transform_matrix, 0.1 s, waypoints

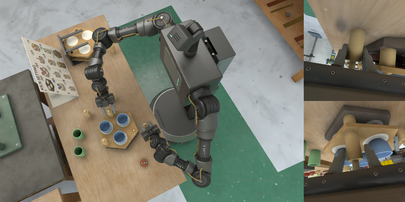R 539 7 124, 5 61 -79, -100 9 0, 47. L 360 146 45, 13 -75 -65, 99 17 0, 33. Base. Camera 420 487 1495, -11 -31 -94, -93 37 -2
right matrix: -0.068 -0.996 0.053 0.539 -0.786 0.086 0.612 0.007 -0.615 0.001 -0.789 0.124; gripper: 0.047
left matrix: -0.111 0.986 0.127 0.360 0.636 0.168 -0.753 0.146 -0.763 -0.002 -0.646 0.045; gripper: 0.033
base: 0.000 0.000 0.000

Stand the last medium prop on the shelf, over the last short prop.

right matrix: -0.069 -0.996 0.059 0.540 -0.786 0.091 0.611 0.007 -0.614 -0.004 -0.789 0.123
left matrix: -0.109 0.986 0.128 0.360 0.634 0.168 -0.755 0.147 -0.765 -0.001 -0.643 0.045; gripper: 0.000
